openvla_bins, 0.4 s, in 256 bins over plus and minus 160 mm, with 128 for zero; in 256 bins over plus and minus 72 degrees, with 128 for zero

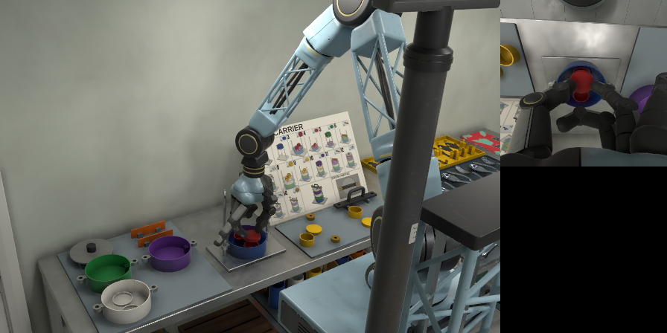R 3 177 1596, -4 90 43, -85 20 -49, 25, tips 0 -26 176, 30 123 158, 0 22 179, -30 -26 119. Base. Camera 972, 2 -89 -45

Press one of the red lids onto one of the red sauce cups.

129 141 136 126 125 133 16 128 128 128 128 128 128 128 128 128 128 128 128 128 128 128
